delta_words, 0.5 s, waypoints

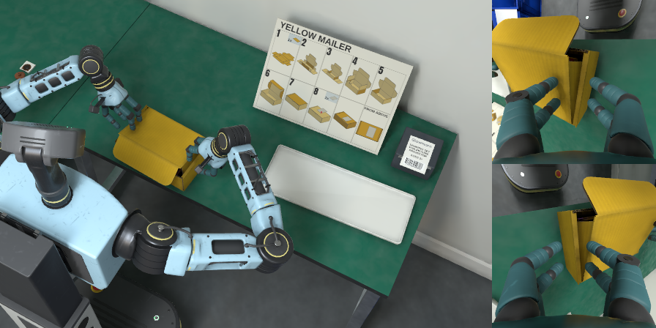R -64 1587 959, -41 88 23, -71 -47 53, 34, tips 18 -25 131, 19 25 131, -19 25 131, -19 -25 131. L -283 1588 1089, 37 88 -29, -81 46 37, 44, tips 19 30 131, 19 -30 131, -19 -29 131, -19 30 131. Base. Camera 1692, 4 86 51, 100 -4 0

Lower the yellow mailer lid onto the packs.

R right 60 down 10 away 80 tipaway 2 ccw 11 tipright 3 close 1t500500500i500499501m500500500r500500500 L right 20 up 70 away 30 tipnear 24 ccw 22 tipleft 10 open 1t500500500i500500500m500499500r500501500 B500500500
